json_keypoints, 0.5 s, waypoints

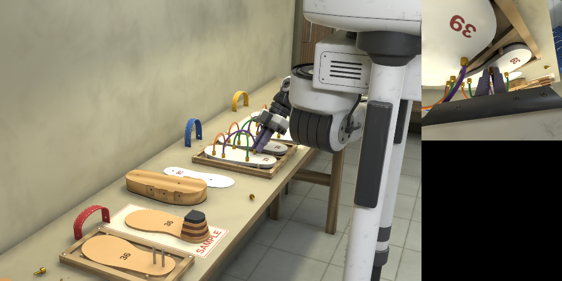R 546 -449 52, 32 50 -80, -83 56 2, 11. Base. Camera 20 924 659, 42 -83 -37, -89 -45 0
{"arm": {"points": [507.5, -509.5, 147.8, 558.6, -457.6, 51.2, 533.3, -440.4, 51.9]}, "base": [0.0, 0.0, 0.000]}

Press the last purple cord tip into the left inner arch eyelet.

{"arm": {"points": [507.4, -509.0, 134.6, 554.8, -455.3, 37.8, 538.2, -444.0, 38.0]}, "base": [0.0, 0.2, 0.000]}
